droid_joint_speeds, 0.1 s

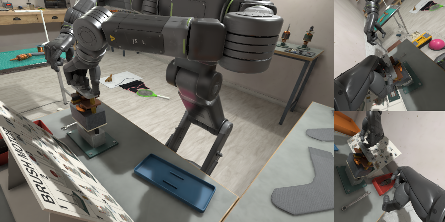R joints 108 78 -123 124 60 -23 29, 436 -245 1021, 25 17 -95, 78 54 31, 33, tips 15 13 109, 15 80 110, 7 43 74, -10 40 66, -22 39 59. L joints 89 25 -91 90 106 -56 -32, 449 -26 1024, 1 1 -100, 2 100 1, 7, tips 17 -31 107, 18 -63 108, 6 -43 71, -10 -40 62, -22 -40 56. Torso joints 359. Base. Camera 694 490 1303, -64 -56 -52, -69 72 6

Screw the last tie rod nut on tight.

[0.01, 0.00, 0.00, 0.00, 0.01, -0.01, -0.01, 0.65, 0.000, 0.000, 0.000, 0.000, 0.000, 0.000, 0.000, 0.000, 0.000, 0.000, 0.000, 0.000, 0.000, 0.000, 0.000, 0.52, 0.05, -0.64, 0.58, -1.19, 0.56, 2.50, 0.93, 0.000, 0.000, 0.000, 0.000, 0.000, 0.000, 0.000, 0.000, 0.000, 0.000, 0.000, 0.000, 0.000, 0.000, 0.000, -0.003, 0.000, 0.000, 0.00]
